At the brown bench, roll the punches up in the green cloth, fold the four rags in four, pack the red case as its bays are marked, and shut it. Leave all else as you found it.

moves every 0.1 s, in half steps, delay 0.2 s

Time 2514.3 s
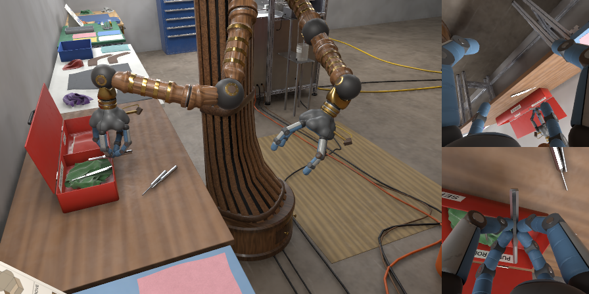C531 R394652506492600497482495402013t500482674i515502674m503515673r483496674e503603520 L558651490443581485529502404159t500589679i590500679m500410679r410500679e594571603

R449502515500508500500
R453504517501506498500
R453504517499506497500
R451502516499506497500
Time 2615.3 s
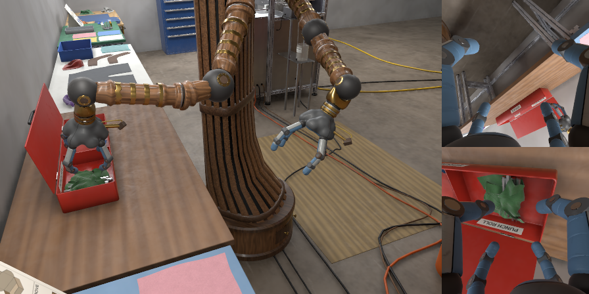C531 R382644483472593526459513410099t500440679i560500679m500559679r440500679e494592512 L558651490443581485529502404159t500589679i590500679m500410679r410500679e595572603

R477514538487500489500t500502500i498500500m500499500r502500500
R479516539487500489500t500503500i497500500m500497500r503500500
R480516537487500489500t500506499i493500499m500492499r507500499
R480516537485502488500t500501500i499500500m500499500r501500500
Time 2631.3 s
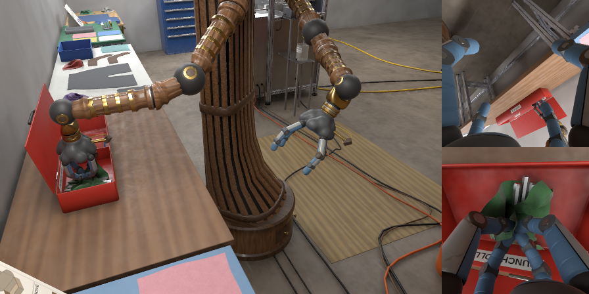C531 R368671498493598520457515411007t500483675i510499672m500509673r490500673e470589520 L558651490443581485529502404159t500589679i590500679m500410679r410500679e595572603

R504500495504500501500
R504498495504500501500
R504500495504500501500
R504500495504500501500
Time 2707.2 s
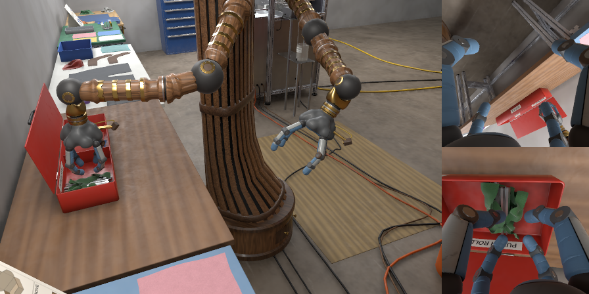C531 R378654489491599509458505409052t500464679i535500679m500535678r465500679e486583507 L558651490443581485529502404159t500589679i590500679m500410679r410500679e595572603

R504482484505500504500t500494500i506500500m500506500r494500500
R504484489504500506500i505500500r495500500
R504486495504498506500t500495500i506500500m500506500r494500500
R504486500506498507500t500495500i505500500m500505500r495500500
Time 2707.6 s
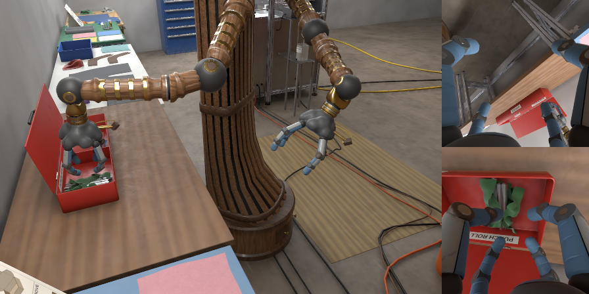C531 R379650485487598513458506409065t500457679i542500679m500542678r458500679e488581505 L558651490443581485529502404159t500589679i590500679m500410679r410500679e595572603

R506486502508500507500t500495500i506500500m500506500r494500500
R506488502508500507500t500496500m500505500
R506488500506498507500t500495500i505500500m500506500r495500500
R506488500506498507500t500495500i505500500m500505500r495500500
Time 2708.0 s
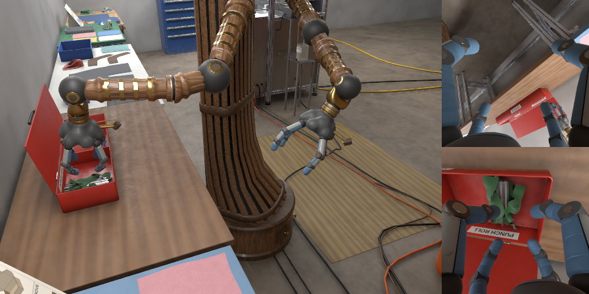C531 R380648484482597517458508409077t500451679i548500679m500548678r451500679e492582505 L558651490443581485529502404159t500589679i590500679m500410679r410500679e595572603

R506488502508498507500t500495500i506500500m500505500r494500500
R506488502508498507500t500496500i505500500m500504500
R506488502505500508500t500495500i505500500m500505500r495500500
R504490501504500506500
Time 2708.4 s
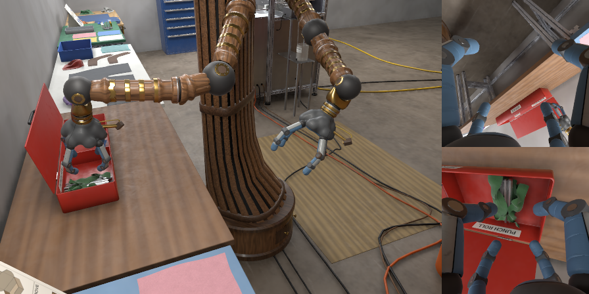C531 R381645483476595522459511409090t500445679i555500679m500555679r445500679e495584505 L558651490443581485529502404159t500589679i590500679m500410679r410500679e595572603

hold
hold
R500498504500500500500
R500498504
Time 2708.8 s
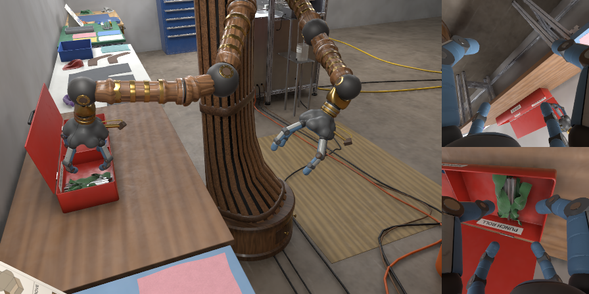C531 R382643483472593525459512410099t500440679i559500679m500559679r441500679e498585505 L558651490443581485529502404159t500589679i590500679m500410679r410500679e595572603

hold
R497502503497500497500t500501500i498500500m500499500r502500500
R492510505492500493500t500505499i492500499m500492499r508500499
R486516508487502489500t500504500i496500500m500496500r504500500
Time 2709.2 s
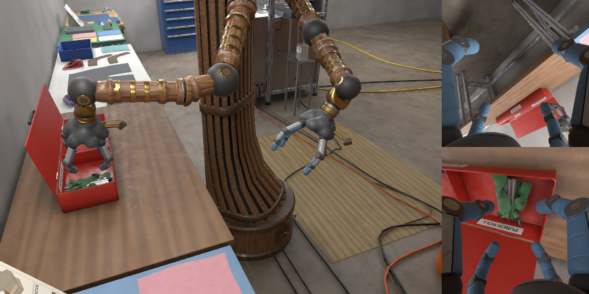C531 R382643483472593525459512410099t500440679i559500679m500559679r441500679e498585505 L558651490443581485529502404159t500589679i590500679m500410679r410500679e595572603

R486516510486502486500t500506499i491500498m500491498r509500498
R486514510484500486500t500501501i499500501m500500501r501500501
R488514510484500486500t500501500i497500500m500498500r502500500
R488514508486502486500t500507499i490500498m500490498r510500498
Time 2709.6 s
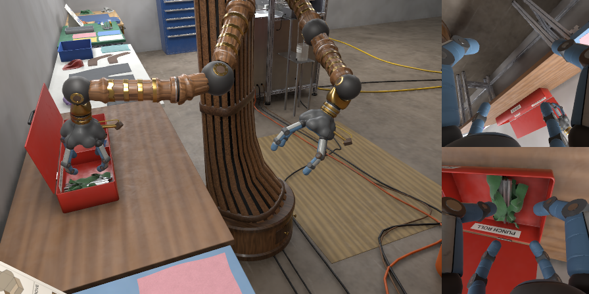C531 R380647484479596518459509409089t500445678i553500678m500554678r447500678e493583505 L558651490443581485529502404159t500589679i590500679m500410679r410500679e595572603

R488516510486502486500t500504500i499500500m500498500r502500500
R486516508485500488500t500505499i493500499m500494499r507500499
R486516510485502488500t500500501i502500502m500502502r498500502
R486516510486502486500i500500501m500501501r499500501e457480505
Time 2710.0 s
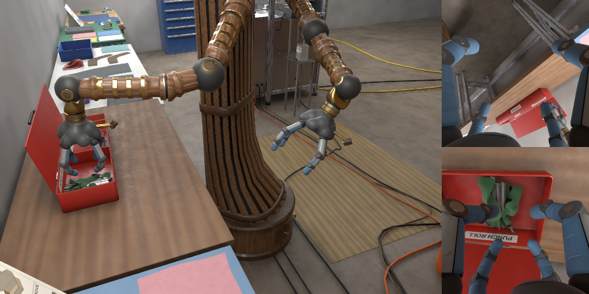C531 R378651485490599508459503409077t500451678i546500677m500547677r453500677e486581506 L558651490443581485529502404159t500589679i590500679m500410679r410500679e595572603

R488516510486500486500t500506499i492500498m500492498r508500498
R491516507485500488500t500501500i498500500m500499500r502500500
R493518506486502493500t500502500i497500500m500498500r503500500
R496518505485500494500t500506499i491500498m500492498r508500498
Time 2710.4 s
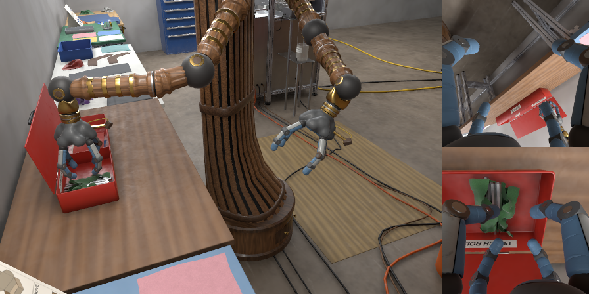C531 R375655486500600498458498409075t500452678i545500678m500547678r454500678e478577507 L558651490443581485529502404159t500589679i590500679m500410679r410500679e595572604

R498520506485500494500t500503501i501500501m500499501r499500501
R498520506487500495500t500503499i495500499m500495499r505500499
R496520505487500495500t500499501i505500502m500503502r496500502
R495520507485500494500t500502500i498500500m500499500r502500500
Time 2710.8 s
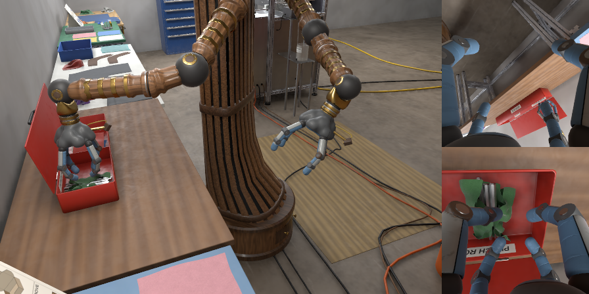C531 R374659486505599487458490410063t500458678i539500677m500540677r461500677e474578509 L558651490443581485529502404159t500589679i590500679m500410679r410500679e595572603

R496520505485500494500t500505499i494500498m500495499r506500498
R499520504487500495500t500499500i501500500m500501500r499500500
R498520506486500497500t500502499i497500499m500496499r503500499
R498520506484500496500t500500501i503500502m500501502r497500502
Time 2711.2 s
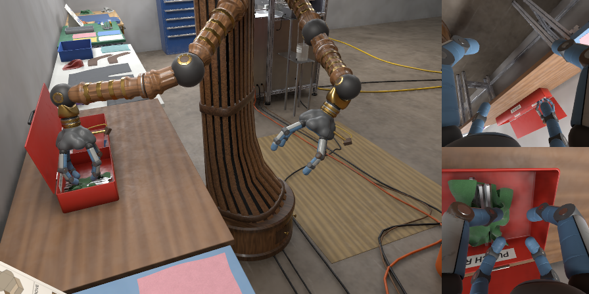C531 R374664486509597477457483411061t500459678i538500678m500540678r461500678e470579512 L558651490443581485529502404159t500589679i590500679m500410679r410500679e595572603

R496520505485500494500t500501500i498500500m500498500r502500500
R496516505489500496500t500506498i490500497m500491497r510500497
R499514504493500497500t500500501i501500501m500501501r499500501
R499512504t500501500i498500500m500497500r502500500e488496508
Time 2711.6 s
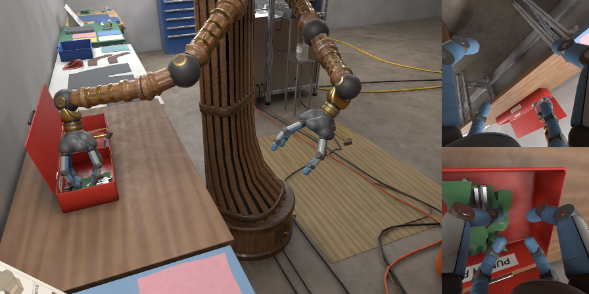C531 R374669486512594467457475413059t500460678i538500678m500539678r461500678e466580515 L558651490443581485529502404159t500589679i590500679m500410679r410500679e595572603

R499510504498500499500t500497501i507500502m500505502r494500502
R499508502496500499500t500498501r496500501
R500512504
R500512504498500499500
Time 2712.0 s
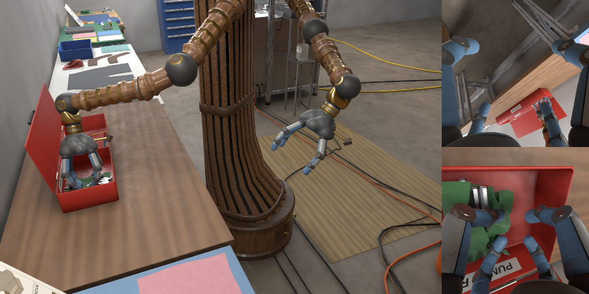C531 R373672486514592464456473414055t500462678i536500678m500536678r464500678e464580517 L558651490443581485529502404159t500589679i590500679m500410679r410500679e594571603

R500510504498500499500
R499510504496500499500
R499510504
R499508504
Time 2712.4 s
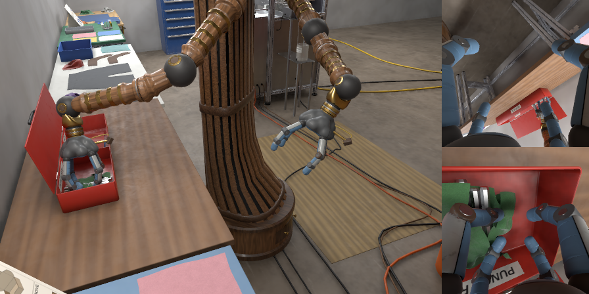C531 R373675486515591462456472415060t500460679i540500679m500539679r461500679e463581518 L558651490443581485529502404159t500589679i590500679m500410679r410500679e594571603

R501504503497500501500
hold
hold
hold
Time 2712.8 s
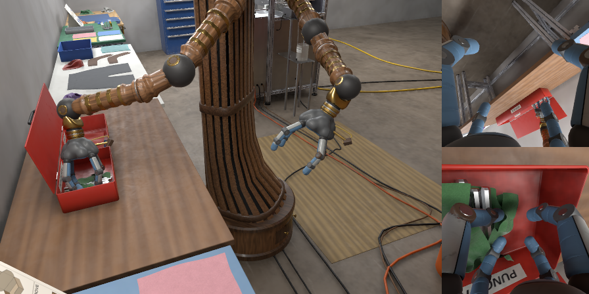C531 R373676486515591460456470415059t500460679i540500679m500539679r461500678e462581520 L558651490443581485529502404159t500589679i590500679m500410679r410500679e594571603

hold
R499500504t500502499i498500499m500498499r502499499
R498500506t500508497i489500496m500490496r510499496
Rt500515494i479500492m500479492r521499492
R500500506t500520490i472500486m500472486r528500486
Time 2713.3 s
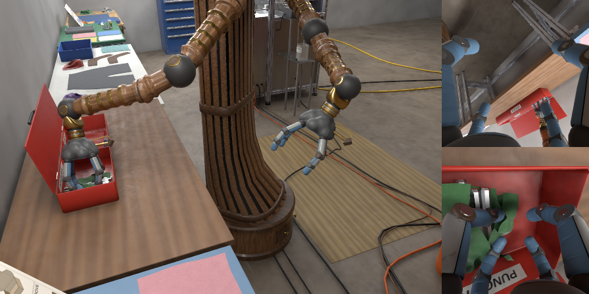C531 R373677487514591460456470415057t500461678i539500678m500538678r462500678e463582520 L558651490443581485529502404159t500589679i590500679m500410679r410500679e594571603

R500500506t500516493i478500489m500477489r523500489
R498500506t500510496i487500494r513500494
R498500506i494500499m500494499r505500499
R498500506t500504500i495501499m500494499r505501499
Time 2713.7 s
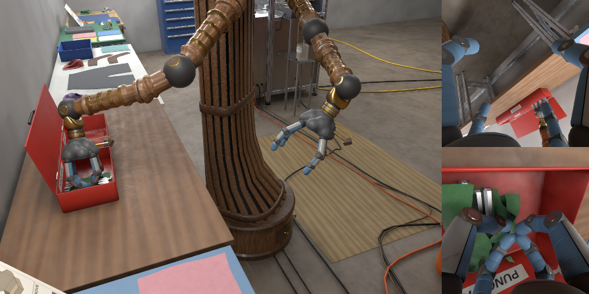C531 R373677487514591460456470415012t500481670i513500666m500512666r488500666e462582520 L558651490443581485529502404159t500589679i590500679m500410679r410500679e594571603

R500500506t500505499i494501498m500493498r506501498
R500500506t500506498i493501497m500492496r508501497
R498500506t500507497i492500496m500491495r509501496
R498500506i491500496
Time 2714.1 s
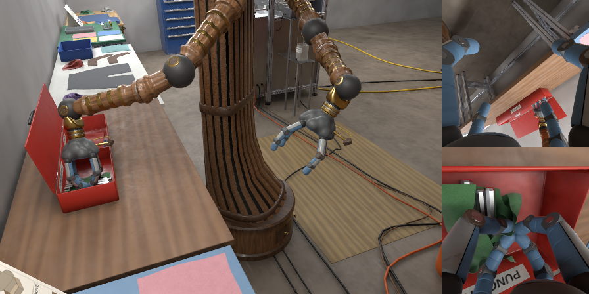C531 R373677488514591460456470415007t500484671i511500668m500511669r489499668e462582520 L558651490443581485529502404159t500589679i590500679m500410679r410500679e594571603

Rt500508497i490500495m500490495r510501495
R498500506m500489494
R498500506t500509496i489500494m500488494r511501494
Rt500510495i488500493m500487493r512500493
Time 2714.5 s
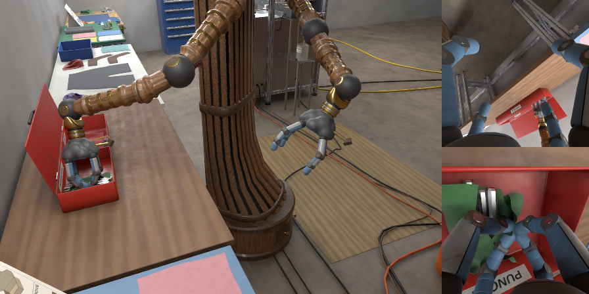C531 R373678488514591460456470415006t500485672i510500669m500511670r490500669e462582521 L558651490443581485529502404159t500589679i590500679m500410679r410500679e594571603

R500498506r513500493
R499500508t500511494i487500492m500486491r513500492
Rr514500492
R498500506i486500492m500485491r514500491
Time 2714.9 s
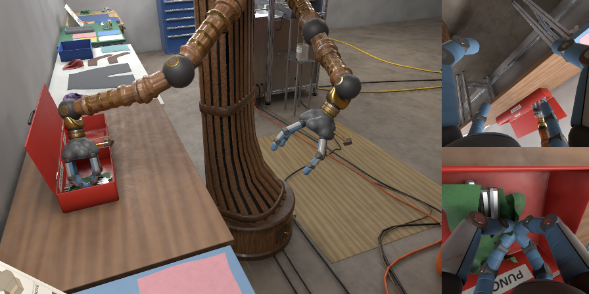C531 R372678489514591460456470415006t500485673i510500670m500510671r490500671e462582521 L558651490443581485529502404159t500589679i590500679m500410679r410500679e594571603

R498500506t500511493
R498500506t500512493i486500491
R498500506m500484490r515500491
R500502506
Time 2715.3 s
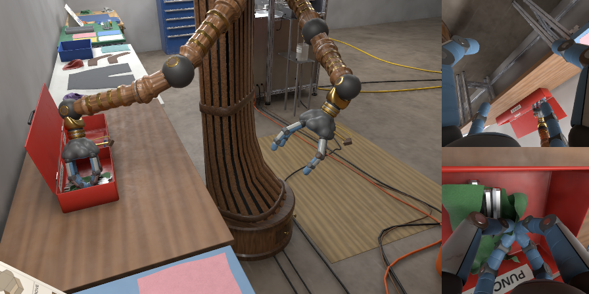C531 R372678490514591460456470415006t500485674i510500671m500510671r490500671e461583522 L558651490443581485529502404159t500589679i590500679m500410679r410500679e594571603

R500502506i485500491
R498502506t500513493i485500490r515500490
R498502506
Rm500483489r516500490
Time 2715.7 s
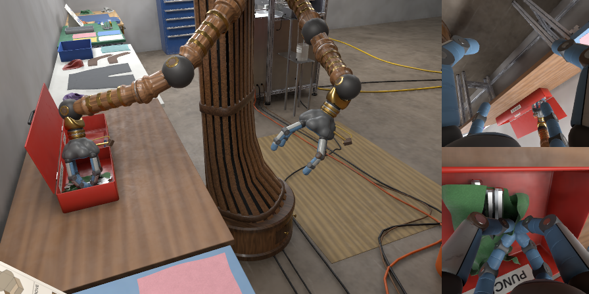C531 R372679491514591460456470415005t500485674i510500671m500510672r490500671e461583522 L558651490443581485529502404159t500589679i590500679m500410679r410500679e594571603

Rt500513492i484500490
hold
Rm500482488
Rr517500489
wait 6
R501496503502500501500
R501492503504500501500
R500488500504500501500t500512493i486500491m500485491r514500491
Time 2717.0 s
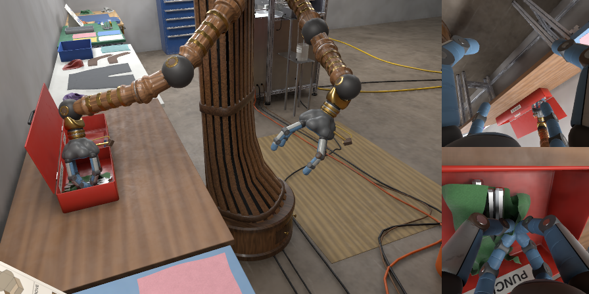C531 R372679491514591460456470415005t500486675i510500672m500511672r490500672e461583522 L558651490443581485529502404159t500589679i590500679m500410679r410500679e594571603

R500484500504500501500t500508496i492500495m500490495r509500495
R500484500504500501500i491500494m500489494
R500486500504500501500t500509495i490500494m500488493r511500494
R500486500506500502500t500510494i489500493m500487492r512500493
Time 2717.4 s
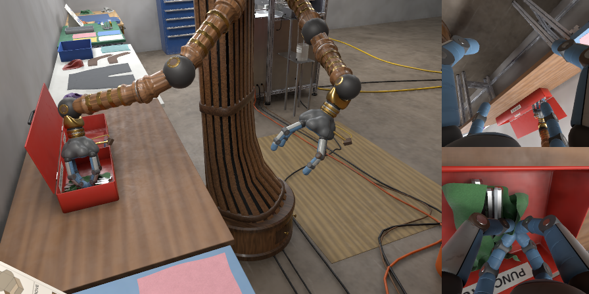C531 R372677491513592463456472414006t500485675i510500672m500511673r490500672e462583521 L558651490443581485529502404159t500589679i590500679m500410679r410500679e594571603

R501484503510500502500t500511494i488500493m500486492
R500484504512500502500t500511493i487500492m500486491r513500492e505490487
R498484506509500504500t500512493m500485491
R499484504509500504500i486500491m500484490r514500491
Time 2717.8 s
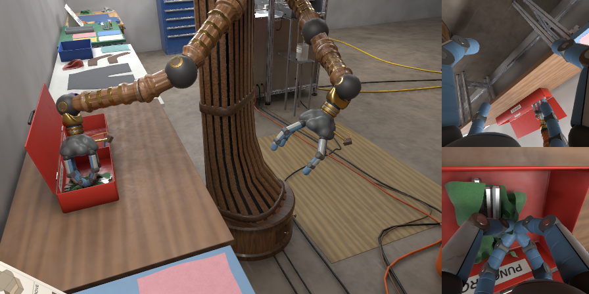C531 R372674491512594468457476413006t500485676i510500673m500511673r490500673e464582519 L558651490443581485529502404159t500589679i590500679m500410679r410500679e594571603

R500486504509500504500t500513493i485500491r515500491
R499492504506500502500t500513492i485500490m500483489r515500490
Rt500514492i484500490m500482489r516500490
Rt500514491i483500489m500481488r517500489
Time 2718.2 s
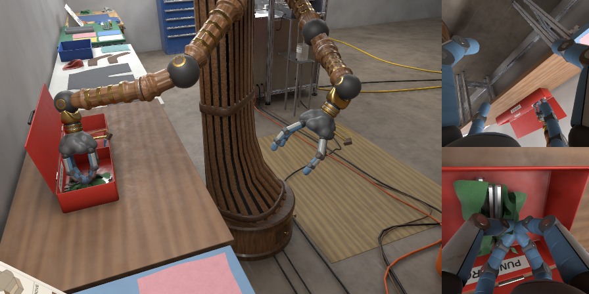C531 R372671491509596475457481412005t500486676i510500673m500511673r490500673e467581516 L558651490443581485529502404159t500589679i590500679m500410679r410500679e595572603

Rt500515491
Ri482500488m500480487r518500488
R501498503t500516490i481500487m500480486r519500487
Rm500479486
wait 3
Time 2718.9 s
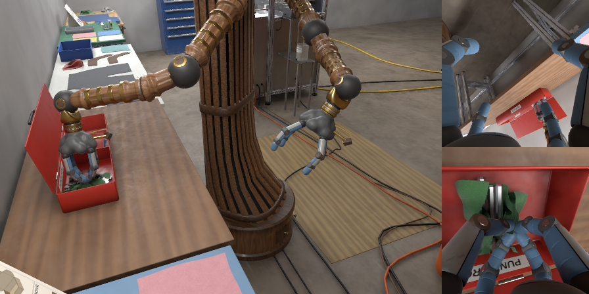C531 R371671491509597476457482411005t500486676i510500673m500510674r491500673e467581516 L558651490443581485529502404159t500589679i590500679m500410679r410500679e595572603

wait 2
R499496508504500501500
R498496510507500503500
R496496509507500503500
R496494511507500503500
R496494511507500503500
R496496511507500503500
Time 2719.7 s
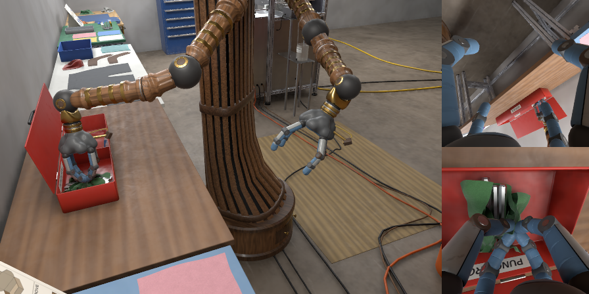C531 R371671493508598479458485411005t500486676i510500673m500510674r491500673e468581515 L558651490443581485529502404159t500589679i590500679m500410679r410500679e595572603

R496496511507500503500
R498496512507500503500
R498496512507500503500
R496498509507500503500
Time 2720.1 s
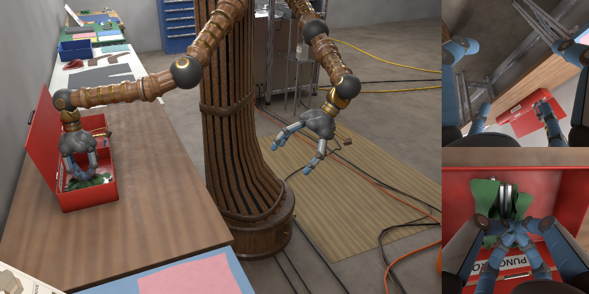C531 R370670495506599485458489410005t500486676i510500673m500510674r491500673e468582515 L558651490443581485529502404159t500589679i590500679m500410679r410500679e595572603

R496500509507500503500
R496502511509500504500
R496502511509500504500
R498500510507500503500
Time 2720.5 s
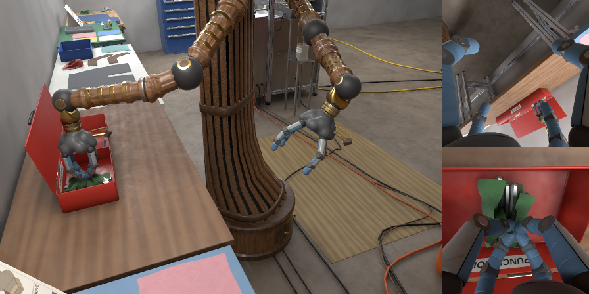C531 R370670497503600491458493409005t500486676i510500673m500510674r491500673e469582515 L558651490443581485529502404159t500589679i590500679m500410679r410500679e595572603

R498500512507500503500
R496500509507500503500
R498500506506500502500
hold
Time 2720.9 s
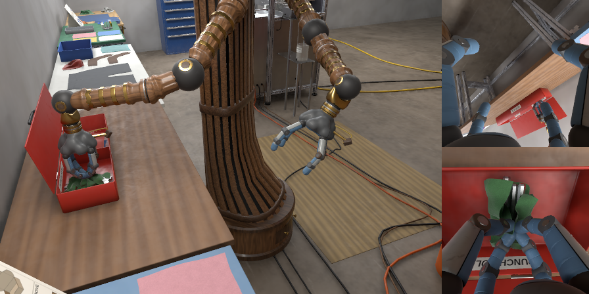C531 R369670499501600498458498409005t500486676i510500673m500510674r491500673e470583516 L558651490443581485529502404159t500589679i590500679m500410679r410500679e595572603

hold
hold
R500498504
R500498506
R499496508
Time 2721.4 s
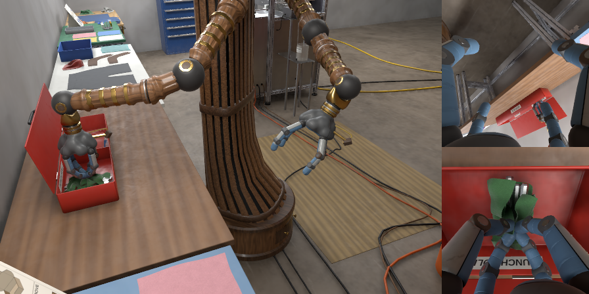C531 R369671499500600500458500409005t500486676i510500673m500510674r491500673e470584516 L558651490443581485529502404159t500589679i590500679m500410679r410500679e595572603

R498496512
R496496511
R496496511
R498494512
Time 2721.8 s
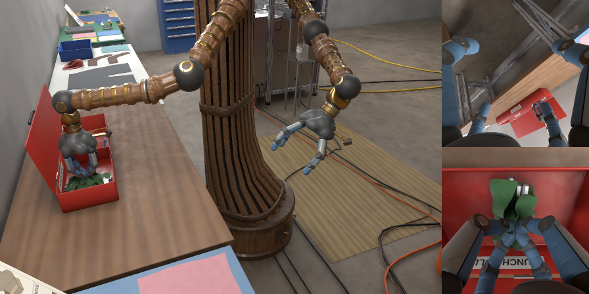C531 R368670500500600500458500409005t500486676i510500673m500510674r491500673e470584516 L558651490443581485529502404159t500589679i590500679m500410679r410500679e595572603

R497496514
R498498512
R498500512
R498502512
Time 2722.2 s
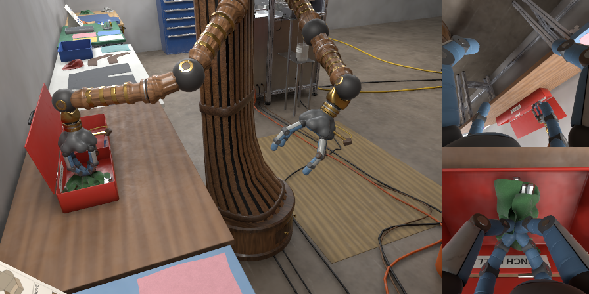C531 R368670502500600500458500409005t500486676i510500673m500510674r491500673e470584516 L558651490443581485529502404159t500589679i590500679m500410679r410500679e595572603

R498502512
R496500511
R496500511
hold
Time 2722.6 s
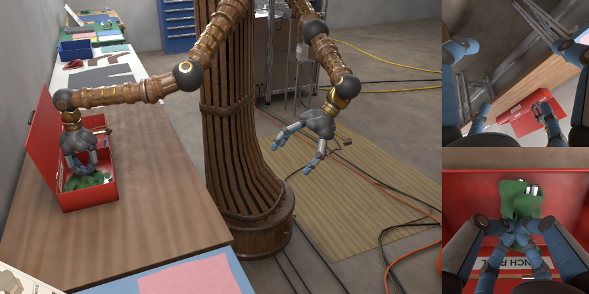C531 R367670504500600500458500409005t500486676i510500673m500510674r491500673e470585517 L558651490443581485529502404159t500589679i590500679m500410679r410500679e595572603

hold
hold
hold
hold
hold
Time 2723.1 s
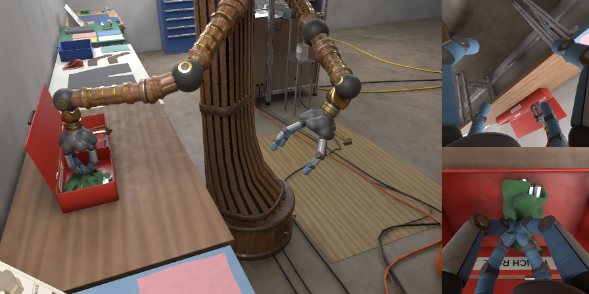C531 R367671505500600500458500409005t500486676i510500673m500510674r491500673e469585517 L558651490443581485529502404159t500589679i590500679m500410679r410500679e595572603

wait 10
R500500506
R498504510
R496506509
R496506509
R496504509
R498504510e493494502
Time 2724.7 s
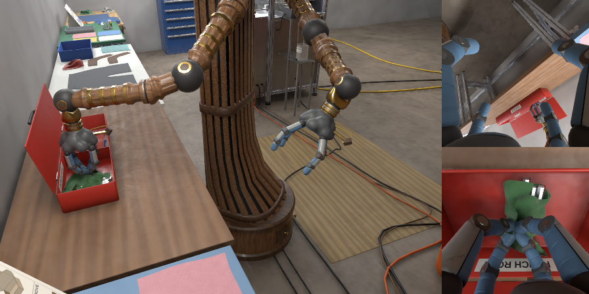C531 R366672507500600500458500409005t500486676i510500673m500510674r491500673e469585518 L558651490443581485529502404159t500589679i590500679m500410679r410500679e595572603

R499504508
R498504506
R497506507
R497504507
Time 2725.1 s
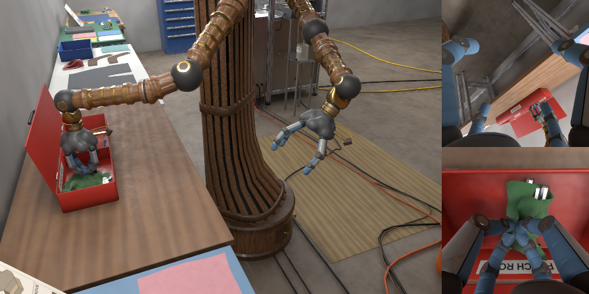C531 R366673508500600500458500409005t500486676i510500673m500510674r491500673e468585518 L558651490443581485529502404159t500589679i590500679m500410679r410500679e594571603

R499504508
R500502506
hold
R499500504
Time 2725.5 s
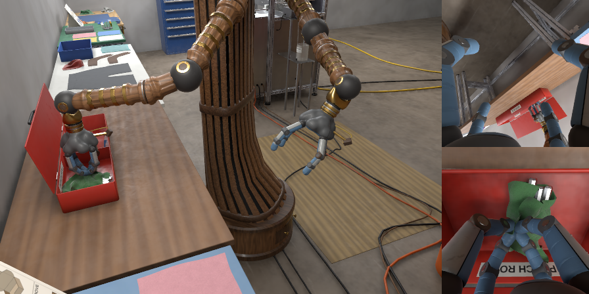C531 R366674509500600500458500409005t500486676i510500673m500510674r491500673e468585519 L558651490443581485529502404159t500589679i590500679m500410679r410500679e594571603

hold
hold
R498498506494500498500
R496500509491500496500
R496502511489500496500
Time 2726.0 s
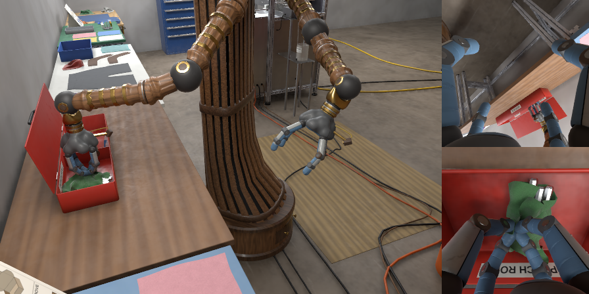C531 R366675509500600500458500409005t500486676i510500673m500510674r491500673e468586519 L558651490443581485529502404159t500589679i590500679m500410679r410500679e594571603

R498502510487500495500
R496500509487500495500
R496500509489500496500
R497502507489500496500
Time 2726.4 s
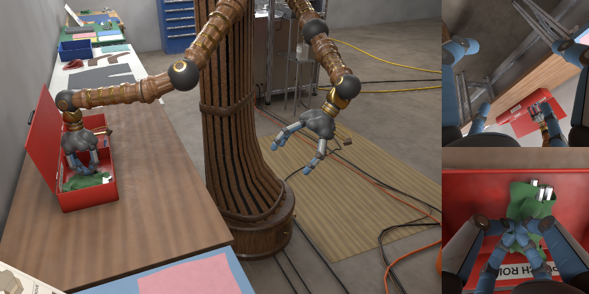C531 R365675510503600492458494409005t500486676i510500673m500510674r491500673e465585520 L558651490443581485529502404159t500589679i590500679m500410679r410500679e594571603

R499502508489500496500
R499500508487500495500
R496500509487500495500
R496502509489500496500
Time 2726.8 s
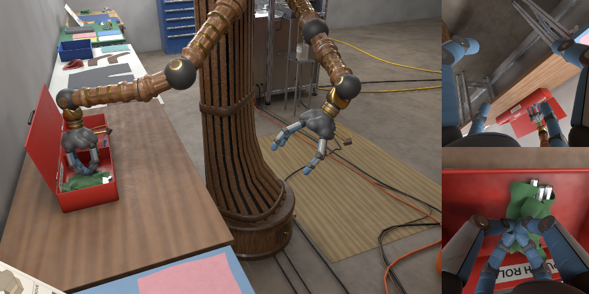C531 R365676511506598484458488410005t500486676i510500673m500510674r491500673e462585522 L558651490443581485529502404159t500589679i590500679m500410679r410500679e594571603

R497502507491500496500
R498500506493500497500
hold
hold
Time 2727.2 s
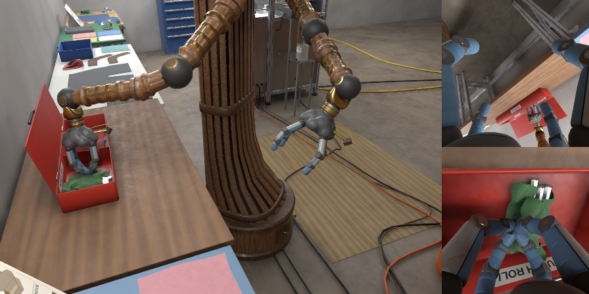C531 R364676512509596475457482411005t500486676i510500673m500510674r491500673e459584524 L558651490443581485529502404159t500589679i590500679m500410679r410500679e594571603

hold
hold
R500498504498500499500
R500498504494500498500
R499498504493502497500
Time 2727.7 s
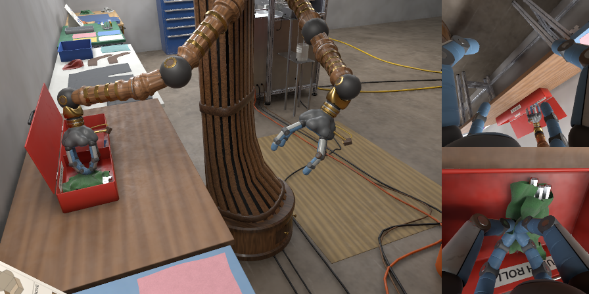C531 R364676512510596474457481412005t500486676i510500673m500510674r491500673e458584525 L558651490443581485529502404159t500589679i590500679m500410679r410500679e594571603

R499498504493502497500
R499498504494500498500
R500496504494500498500t500515490i482500488m500481487r518500488
R501496503493500497500t500513492i485500490m500484489r515500490
